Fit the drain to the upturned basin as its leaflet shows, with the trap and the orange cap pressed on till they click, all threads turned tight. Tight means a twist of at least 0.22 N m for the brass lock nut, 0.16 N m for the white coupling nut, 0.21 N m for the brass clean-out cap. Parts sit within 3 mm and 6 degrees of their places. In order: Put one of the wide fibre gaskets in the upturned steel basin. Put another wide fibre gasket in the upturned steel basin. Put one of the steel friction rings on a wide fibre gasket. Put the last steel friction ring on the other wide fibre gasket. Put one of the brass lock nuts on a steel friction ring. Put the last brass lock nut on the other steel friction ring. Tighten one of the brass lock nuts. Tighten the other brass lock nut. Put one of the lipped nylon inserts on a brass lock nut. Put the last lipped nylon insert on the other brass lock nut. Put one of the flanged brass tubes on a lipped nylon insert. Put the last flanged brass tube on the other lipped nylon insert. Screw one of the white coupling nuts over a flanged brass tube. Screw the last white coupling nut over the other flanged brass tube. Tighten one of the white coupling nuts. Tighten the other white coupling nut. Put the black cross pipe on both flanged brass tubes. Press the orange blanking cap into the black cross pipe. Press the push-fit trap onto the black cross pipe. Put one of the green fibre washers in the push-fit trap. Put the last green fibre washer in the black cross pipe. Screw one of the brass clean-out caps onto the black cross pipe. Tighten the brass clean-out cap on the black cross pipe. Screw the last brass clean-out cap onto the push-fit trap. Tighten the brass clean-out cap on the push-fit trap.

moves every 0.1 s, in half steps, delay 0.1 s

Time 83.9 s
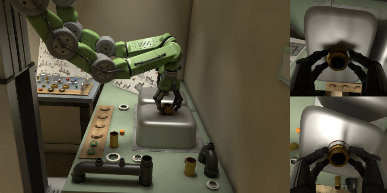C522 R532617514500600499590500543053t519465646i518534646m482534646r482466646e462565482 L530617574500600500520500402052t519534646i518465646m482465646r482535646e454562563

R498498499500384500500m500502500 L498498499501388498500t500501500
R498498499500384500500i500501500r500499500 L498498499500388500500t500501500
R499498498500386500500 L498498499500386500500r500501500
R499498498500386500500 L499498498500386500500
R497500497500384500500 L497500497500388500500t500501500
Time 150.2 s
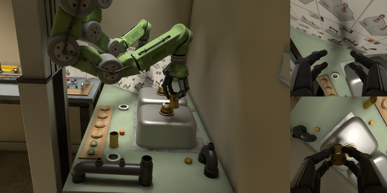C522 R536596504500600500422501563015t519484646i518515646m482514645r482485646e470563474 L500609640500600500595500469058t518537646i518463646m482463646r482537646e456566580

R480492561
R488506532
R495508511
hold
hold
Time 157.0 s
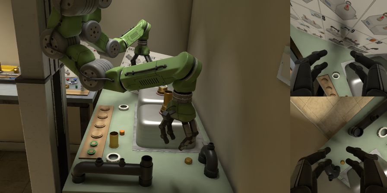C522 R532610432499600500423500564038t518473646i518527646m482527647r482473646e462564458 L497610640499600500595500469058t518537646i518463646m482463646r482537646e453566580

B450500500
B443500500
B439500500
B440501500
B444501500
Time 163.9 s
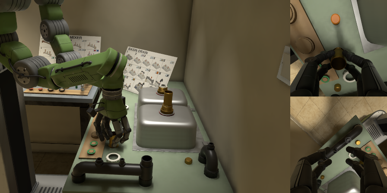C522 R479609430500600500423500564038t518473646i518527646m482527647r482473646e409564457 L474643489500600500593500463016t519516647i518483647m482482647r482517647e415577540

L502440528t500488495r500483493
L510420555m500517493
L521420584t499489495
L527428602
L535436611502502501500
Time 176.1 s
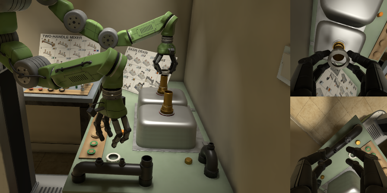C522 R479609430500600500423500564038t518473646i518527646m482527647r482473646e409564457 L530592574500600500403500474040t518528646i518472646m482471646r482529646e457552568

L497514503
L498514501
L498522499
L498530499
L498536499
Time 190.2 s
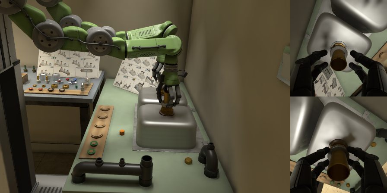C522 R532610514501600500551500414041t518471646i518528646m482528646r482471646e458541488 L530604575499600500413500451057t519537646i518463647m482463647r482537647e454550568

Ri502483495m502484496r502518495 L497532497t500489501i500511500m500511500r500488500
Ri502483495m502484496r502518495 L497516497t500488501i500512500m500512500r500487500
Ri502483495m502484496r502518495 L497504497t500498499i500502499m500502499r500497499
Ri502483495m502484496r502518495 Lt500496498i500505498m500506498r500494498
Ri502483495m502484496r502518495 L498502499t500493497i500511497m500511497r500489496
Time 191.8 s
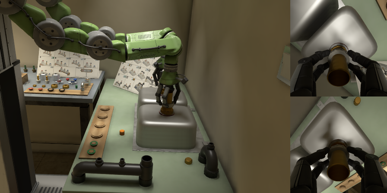C522 R531611514500600500427500432042t518470646i518528646m482528646r482471646e458545488 L530611574500600500432500574042t519530646i518471646m482471646r482530646e453550568

R497502495500618500500i502489498m502490498r502511498 L498500499501616498500
R497502495500618500500i502489498m502490498r502511498 L499498498501616498500
R497502495500620500500i502489497m502490498r502511497 L499498498500616500500e506480500
R497502495500620500500i502489497m502490498r502511497 L498500499502616501500
R497502495500618500500i502489497m502490498r502511497 L498500499500616500500
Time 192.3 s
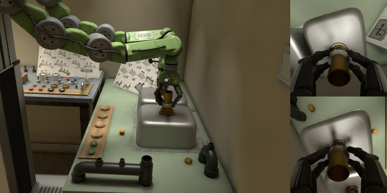C522 R532611514500600500406500535042t518471646i518529646m482529646r482471646e458547488 L530611574500600500535500594043t519529646i518471646m482471646r482529646e453547568

R497502495500618500500t500508498i502489498m502489498r502511498 L499498498500616500500
R497502495500618500500i502489498m502489498r502511498 L499498498501616498500e504480499
R497502495500618500500i502489498m502489498r502510498 L498500499501616498500
R497502495500618500500i502488497m502489497r502510497e504500499 L499500498500614500500e504494499
R497502495500620500500i502488497m502489497r502510497 L499498498502614501500
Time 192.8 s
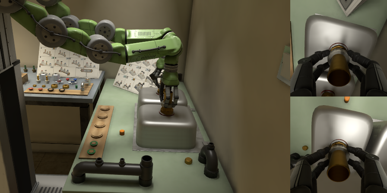C522 R532611514500600500489500599042t519471646i518529646m482529646r482472646e458548488 L530611574500600500599500512042t519529646i518471646m482470646r482529646e453542568

R497502495500620500500i502488497m502489497r502510497e504500501 L499498498500616500500e502502499
R497502495500618500500i502488497m502489498r502510498 L499500498500616500500
R495500494500618500500i502488497m502489498r502510498e502500499 L498498499500616500500e502502501
R495500494500618500500i502488497m502489498r502510498 L499498498500616500500
R497502495500618500500i502488497m502489498r502510498e502498499 L499500498500616500500e502500501
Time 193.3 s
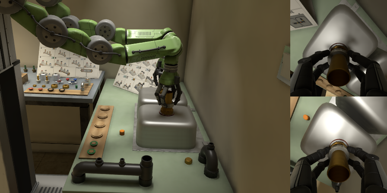C522 R532611514500600500584500554042t519471646i518529646m482529646r482472646e458549488 L530611574500600500556500417042t519529646i518471646m482470646r482529646e453543568

R497502495500592500500i502488497m502489498r502510498 L498498499501616498500
R497500495500546500500i502488497m502489498r502510498 L498498499501616498500
Ri502488498m502489498r502510498 L499500498500590500500
Ri502488498m502489498r502510498 L499498498500544500500
Ri502488497m502489497r502510497
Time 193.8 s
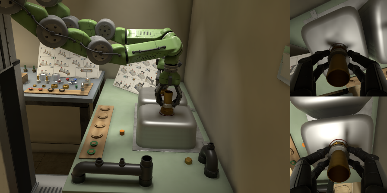C522 R532611514500600500600500493042t519471646i518529646m482529646r482472646e458549488 L530611574500600500459500409042t519529646i518471646m482470646r482529646e453541568

Ri502488497m502489498r502510498
Ri502488497m502489498r502510498
Rt500504499i501494499m501495499r501505499 Lt499496499i500506499m500506499r500494499
Rt500501500i500500501m500500501r500501500 Lt501500500i500501500m500501500r500499500
R497500497t500499500i500501500m500501500r500499500 Lt500501500i500499500m500499500r500501500
Rt500498500i500502500m500502500r500499500 Lt500501500i500498500m500498500r500501500
R497500497500472500500t500498500i500502500m500502500r500498500 L499500498500474500500t500502500i500498500m500498500r500502500
R497500497500426500500t500497500i500503500m500503500r500497500 L496500499500426500500t500503500i500497500m500497500r500503500
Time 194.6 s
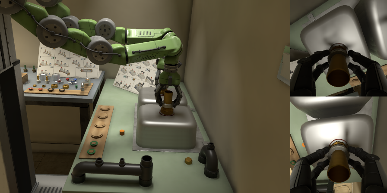C522 R532611514500600499600500496046t519469646i518531647m482531647r482470646e458549488 L530611574500600500457500410046t519531647i518469646m482468647r482531647e453541568

R497498497500394500500t500495500i500506500m500506500r500494500 L496498499500394500500t500506500i500494500m500494500r500506500
R497496497500384500500t500495501i500506500 L496498499500386500500t499505500i500495500r500505500
R496496499500382500500 L496498499500384500500m500497500
R496498499500382500500i500501500 L496498499500384500500r500501500
R496498499500384500500r500499501e504496499 L498498499500384500500
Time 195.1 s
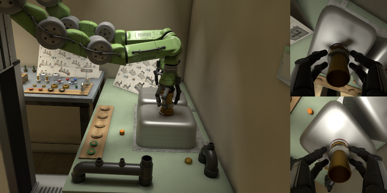C522 R532611514501600500557500582059t519463647i518538647m482536647r482464646e458549488 L530611574500600500552500415057t519537647i518464646m482463647r482537647e453545568

R497498497500384500500 L498498499500384500500
R497498497500382500500 L499498498500384500500
R498498499498382499500 L497498497500384500500
R496500499498382499500 L496498499500386500500
R496496499500382500500 L496498499500386500500
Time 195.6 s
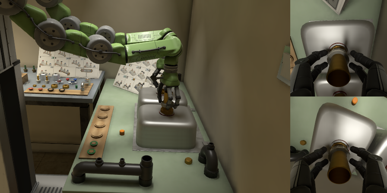C522 R532611514501600500451501587059t519463647i518537647m482537647r482463647e458548488 L530611574500600500600500508057t519537647i518463646m482463647r482537647e453550568

R497498497500382500500 L496498499500384500500
R497498497500382500500 L496498499500384500500
R496498499500384500500 L498498499500384500500
R496498499498384499500e506494502 L499498498500384500500e506500500
R496498499498382499500 L498498499500384500500
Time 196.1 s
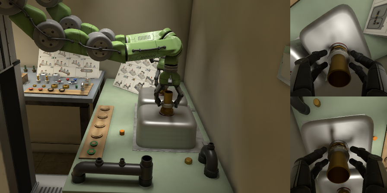C522 R531611514500600500400500495058t519463647i518537647m482537647r482463647e458545488 L530611574500600500539500592057t519537647i518463646m482463647r482537647e453553568

R499498498500382500500 L496498499500384500500
R497498497500382500500 L496498499500386500500
R497498497500382500500 L499498498498386499500
R496498499500382500500 L498498499498384499500
R498496499500382500500 L496498499500384500500
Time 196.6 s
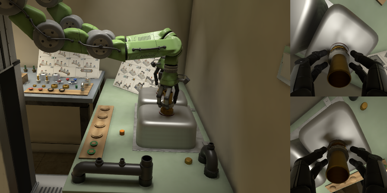C522 R531611514500600500461500408058t519463647i518537647m482537647r482463647e458543488 L530611574500600500436500577057t519537647i518463646m482463647r482537647e453555568

R496498499500384500500 L496496499500384500500
R496498499500384500500 L498496499500384500500
R497498497500382500500 L498498499500384500500
R497498497500382500500 L496498499500384500500
R497498497500410500500t500506500i500494500m500494500r500506500 L497498497500410500500t500494500i500505500m500506500r500494500
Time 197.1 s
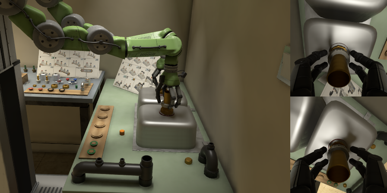C522 R532611514500600500565499424058t519463647i518537647m482537647r482463647e459539488 L530611574500600500402500478057t519537647i518463646m482463647r482537647e453557568

R496498499500456500500t500512500i500489500m500489500r500511500 L496498499500458500500t500489500i500511500m500511500r500489500
Rt500513500i500488500m500488500r500512500 L498498499t500488500i500512500m500512500r500488500
Rt500505500i500492500m500493500r500507500 Lt500490500i500511500m500511500r500489500
Rt500503499i500496499m500497499r500503499 Lt500498499i500502500m500504499r500496499
Rt499506497i500491497m500492497r500508497 Lt500494498i500507498m500509497r500491497
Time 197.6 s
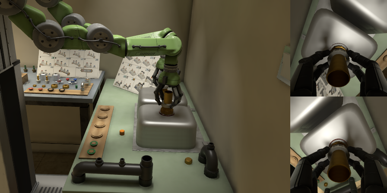C522 R531611514500600500585500447044t519470648i518530647m482529647r482471648e459538488 L530611574500600500413500450042t519529648i518471647m482470647r482530647e454557568

R499500498500528500500t499509497i500487496m500488496r500512496 L498500499500526500500t500491497i500511497m500513496r500487496
R497498497500574500500 L498498499501572498500
R497498497501606498500i500489497m500490497r500511497 L496498499501604498500i500510497
R497498497501616498500 L496498499500614500500m500511497
R499498498500618500500 L498498499502616501500
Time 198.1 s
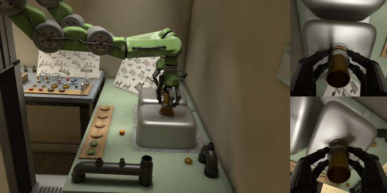C522 R531611514500600500542500409043t518470647i518529646m482528646r482471646e458540488 L530611574500600500400500505041t519529647i518471646m482471646r482529646e453557568

R499498498500618500500 L498498499502616501500
R499496496501618498500 L498498499500616500500
R499496496501618498500 L498498499500616500500
R499498496500618500500 L498498499501616498500
R499498496500618500500 L499498498500616500500
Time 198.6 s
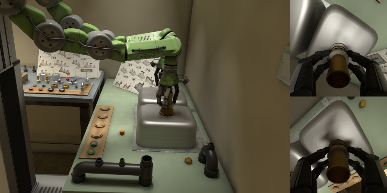C522 R531611514500600500437500423043t518470647i518529646m482528646r482471646e458545488 L530612574500600500459500591041t519528646i518471646m482471646r482529646e453555568

R497496495500618500500 L499498498500616500500
R497496495500618500500 L499498498500616500500
R497498495500618500500 L499498498501616498500
R497498495500618500500 L497498497501616498500
R497496495500618500500 L497498497500618500500e504480499
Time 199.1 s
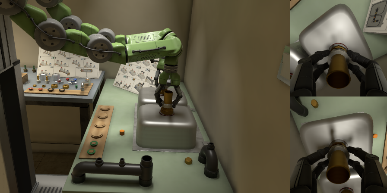C522 R531612515500600500403500523043t518470647i518529646m482528646r482471646e458547488 L530612575500600500562500578041t519528646i518471646m482470646r482528646e453553568

R497498495500618500500 L497498497500618500500
R495498494500618500500 L497498497501616498500
R495496494500618500500 L497496497501616498500
R495498494500618500500 L497498497502616501500
R495498494501618498500 L497498497500616500500
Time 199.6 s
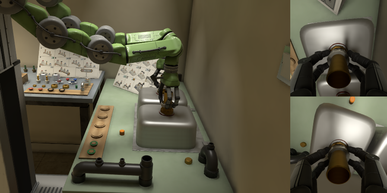C522 R532612514500600500477500597043t518471647i518530646m482529646r482472646e458548488 L530612574500600500598500479041t519528646i518471646m482470646r482528646e453550568

R495496496501618498500 L496496499500616500500t499493498i500512497m500513497
R495496496500618500500 L496498499500616500500
R495498496502618501500 L497498497500616500500
R495496496502618501500 L496496499501616498500
R497496497500618500500 L496498499501616498500
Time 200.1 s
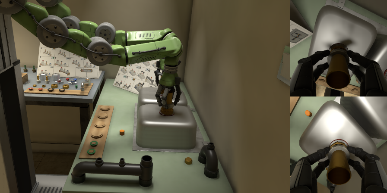C522 R532612514500600500578500563043t518471647i518530646m482529646r482473646e458550488 L530612574500600500526500403041t519528646i518471646m482470646r482528646e453546568

R497498497500618500500 L498498499500614500500
R497496497501590498500 L498498499500588500500
R497496497500544500500 L498496499500544500500
hold
hold
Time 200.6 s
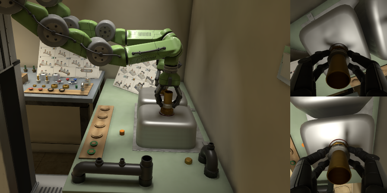C522 R531612514500600500600500493043t518471647i518530646m482529646r482472646e458550488 L530612574500600500454500411041t519528646i518471646m482471646r482529646e453543568

Rt500506498i499491498m499491498r499507498 Lt500494498i500508498m500509498r500491498
Rt500502500i500497500m500497500r500502500 Lt500498500i500503500m500503500r500497500
Rt500499500i500501500m500501500r500499500 Lt500501500i500499500m500499500r500501500
R497496497501490498500t500499500r500499500 L497496497501492498500t500501500i500498500m500498500r500501500e504494499
R497498497500450500500t500498500i500502500m500502500r500498500 L497498497500452500500t500501500i500498500m500498500r500501500
R497498497500408500500t500498500i500502500m500503500r500498500 L496498499500408500500t500502500i500497500m500498500r500502500
R496498499500388500500t500494500i500506500m500506500r500493500 L498498499500388500500t500506500i500494500m500495500r500506500
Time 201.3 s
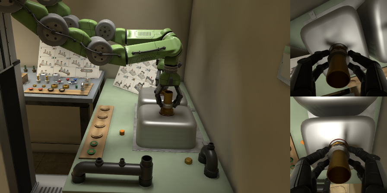C522 R531612514500600500600500509047t519469647i518532646m482530646r482470646e458549488 L530612574500600500469500405045t519531646i518469646m482468646r482531647e453542568

R496498499500384500500t500494500i500506500m500506500 L496500499500384500500t500506500i500494500m500494500r500507500
R496500499500382500500t500496500 L497498497500384500500m500496500r500505500
R496498499500382500500i500501500 L496498499500384500500r500502500
R497498497498384499500i500499500 L498496499500384500500
R499496498498384499500 L496498499500384500500
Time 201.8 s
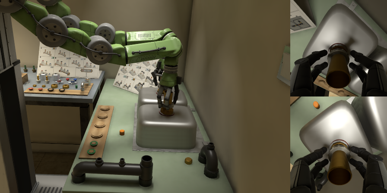C522 R531612514500600500538500592059t519463647i518538646m482537646r482464646e458549488 L530612574500600500569500427058t519537647i518463646m482463646r482537647e453547568

R496498499500382500500m500500501 L497498497500384500500
R496498499500382500500 L497498497500384500500i500500501
R497500497500384500500 L498498499500384500500
R496496499500384500500 L498498499500384500500
R496496499500382500500 L498498499500384500500
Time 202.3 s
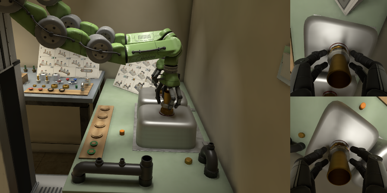C522 R532612514500600500434500576058t519463647i518537646m482537647r482463646e458547488 L530612574500600500596500529058t519537647i518463647m482463646r482537647e453551568

R496498499500382500500 L496498499500386500500
R497498497498384499500 L496498499500386500500
R497498497498384499500 L499498498500384500500
R496498499500384500500 L499498498500384500500
R498498499500382500500 L496498499500384500500
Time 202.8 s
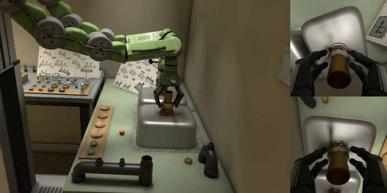C522 R531612514500600499403500475058t519463647i518537646m482537647r482463646e458545488 L530612574500600500519500598058t519537647i518463647m482463646r482537647e453553568

R497498497500382500500 L496498499500384500500
R496498499500384500500 L498496499500384500500
R496498499500384500500 L498496499498384499500
R496498499500384500500 L496498499498384499500
R497498497500384500500 L496498499500384500500
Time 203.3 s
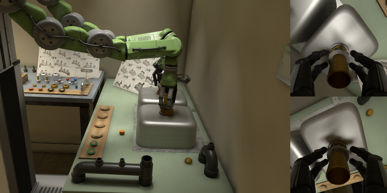C522 R531612514500600500479500402058t519463647i518537646m482537647r482463646e458542488 L530612574500600500421500561058t519537647i518463647m482463646r482537647e453555568

R497498497500382500500 L496498499500384500500
R497498497500382500500 L498498499500384500500
R499496498500392500500t500503500i500497500m500497500r500503500 L496498499500392500500t500497500i500503500m500503500r500497500
R498496499500434500500t500509500i500492500m500491500r500508500 L496496499500434500500t500492500i500509500m500508500r500492500
R496498499500476500500t500512500i500488500m500488500r500512500 L498498499500478500500t500488500i500512500m500512500r500488500
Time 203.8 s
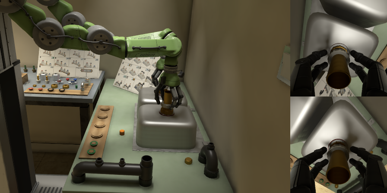C522 R532612514500600500577500436058t519463647i518537646m482537647r482464646e459539488 L530612574500600500409500459057t519537647i518463647m482463646r482537647e453556568

Rt500512500i500488500m500487500r500512500 L498498499t500488500i500512500m500512500r500488500
Rt500502499i500499499m500498499r500501499 Lt500499499i500503499m500502499r500497499
Rt500505498i500494498m500494497r500505498 Lt499496498i500507497m500507498r500492497
R497500497500510500500t500508497i500489497m500488496r500510497 L498500499500508500500t499493497i500513496m500513496r500487496
R497498497500550500500t500509497i500488497r500511497 L498498499501548498500t500492498
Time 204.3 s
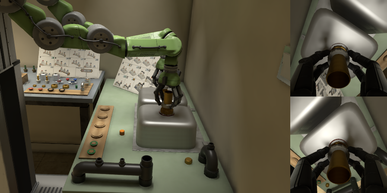C522 R531612514500600500583500444045t519470647i518531646m482530647r482470646e459538488 L530612574500600500413500451045t519530647i518470647m482469647r482531647e453556568

R497496497501592498500 L496496499501592498500t500492498
R497496497501612498500 L496496499502612501500i500511497
R497496497500616500500i500490498 L496498499502616501500
R499496498500618500500 L498496499500616500500
R499496498501618498500 L498496499500616500500
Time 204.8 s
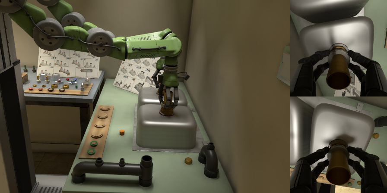C522 R531612514500600500518500402043t519470646i518529646m482528646r482471646e458542488 L530612574500600500404500527043t519530646i518471646m482470646r482530646e453556568

R499496498501616498500 L498498499501616498500
R499496496500616500500 L498496499501616498500
R499496496500618500500 L498496499500616500500
R499496496501618498500 L498498499500616500500
R497496495501618498500 L498496499500616500500
